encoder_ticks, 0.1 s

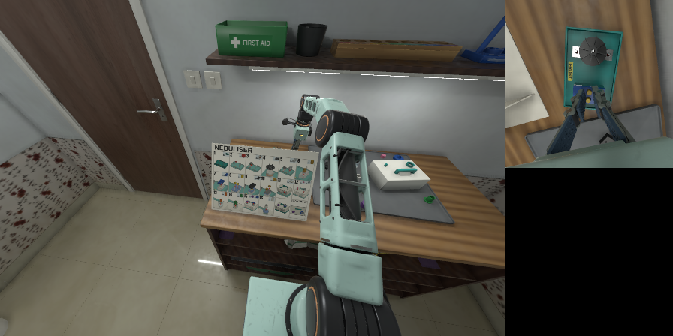R joints 4 63 9 47 -5 69 -85, 709 19 86, 1 7 -100, 100 -4 0, 17. Torso joints 385. Base. Camera 1 146 683, 69 9 -72, 13 -99 0
2088,2765,2152,2587,1995,2838,1075,17,385,0,0,2048

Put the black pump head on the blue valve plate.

2089,2750,2150,2569,1999,2871,1094,17,385,0,0,2048
